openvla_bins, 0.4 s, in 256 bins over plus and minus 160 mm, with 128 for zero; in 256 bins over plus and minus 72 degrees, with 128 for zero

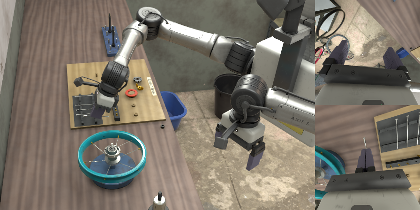R -214 31 1429, -42 76 50, -13 -60 79, 0. L 198 116 1017, -5 80 60, -64 -48 60, 94. Base. Camera 1830, 5 -80 -60

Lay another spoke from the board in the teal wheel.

168 132 57 127 129 143 1 128 128 128 128 128 128 255 128 128 128
